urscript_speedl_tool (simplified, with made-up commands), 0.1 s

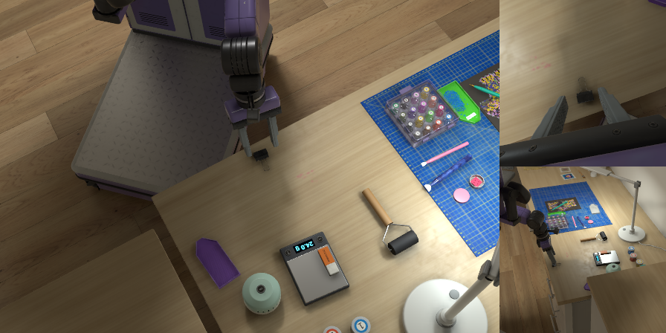R -51 1273 666, 10 96 -26, -93 0 -36, 54. Camera 1330, -5 90 43, 100 6 0

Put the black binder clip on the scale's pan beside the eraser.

speedl(in_tool([-0.017, 0.006, 0.061, -0.04, 0.00, 0.13]), a=5)
rq_move(130)
